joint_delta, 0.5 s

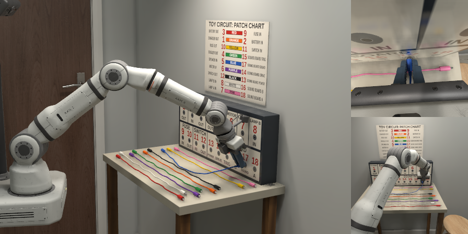R joints 10 45 71 23 40 -45, 811 -70 59, 46 18 -87, 36 -93 -1, 12. Torso joints 359. Base. Camera 327 -1771 592, 14 97 -20, 99 -14 1

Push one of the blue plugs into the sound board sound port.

R497508486499498506489 B500500500
